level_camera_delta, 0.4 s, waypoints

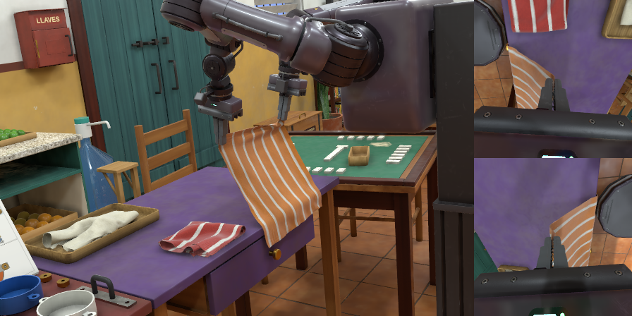R 109 303 1705, -24 97 2, 79 20 -57, 2. L -76 304 1452, -9 97 22, -79 -21 57, 2. Base. Camera 1341, -3 24 97, 99 11 0

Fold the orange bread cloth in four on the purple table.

R458518531500500500498 L458517530500500501499 B500500500
